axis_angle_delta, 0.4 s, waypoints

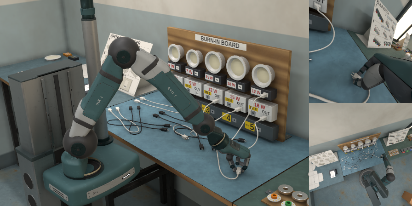R 410 416 16, -10 20 -97, 86 51 1, 4, tips 16 33 124, 16 59 126, 7 45 62. Base. Camera 1127 -664 802, -67 64 -38, 70 71 -5

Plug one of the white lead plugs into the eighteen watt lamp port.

position: 0.0 -0.3 -0.3; rotation: 0.64 0.26 -0.72 24.4; gripper: 0.0; thumb: 0.1 0.8 -0.2; index: 0.1 -0.8 -0.3; middle: 0.0 0.0 0.1
base: 0.0 0.0 0.0
